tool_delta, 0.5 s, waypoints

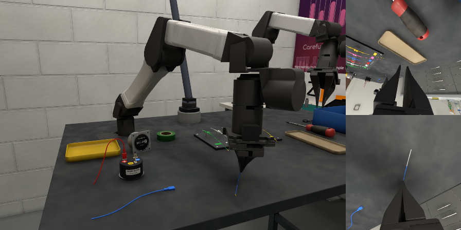R 152 227 485, 0 100 -5, 99 -1 -13, 0. L 492 137 774, -33 86 -40, 76 -1 -65, 13. Camera 252, 0 22 98, 100 0 0

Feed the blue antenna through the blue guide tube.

R501499502500500500514 L500500500500500500500
